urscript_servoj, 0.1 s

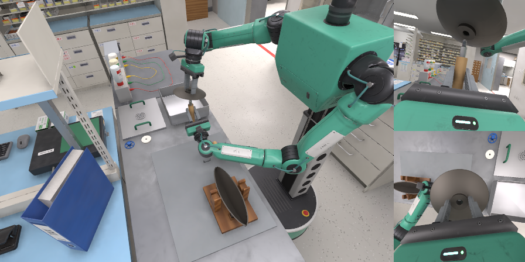R joints 62 47 -50 121 -106 102 48, 537 -207 375, 24 15 -96, 26 -96 -9, 44. L joints 20 -8 -31 72 -62 60 -100, 542 -205 255, 0 -92 38, -100 0 1, 25. Torso joints 830. Base. Camera 751 574 942, -20 -67 -72, -94 34 -6
servoj([1.0858, 0.8242, -0.8667, 2.1167, -1.8561, 1.7740, 0.8415]) # right
rq_move(154) # right
servoj([0.3535, -0.1404, -0.5389, 1.2567, -1.0792, 1.0385, -1.7402]) # left
rq_move(198) # left
set_torso([0.830])
set_base([0.000, 0.000, 0.0000])

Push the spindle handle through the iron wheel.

servoj([1.1655, 0.7966, -0.9520, 2.0557, -1.7891, 1.8222, 0.8590]) # right
rq_move(178) # right
servoj([0.3520, -0.1405, -0.5386, 1.2553, -1.0788, 1.0404, -1.7431]) # left
rq_move(255) # left
set_torso([0.832])
set_base([0.000, 0.000, -0.0002])
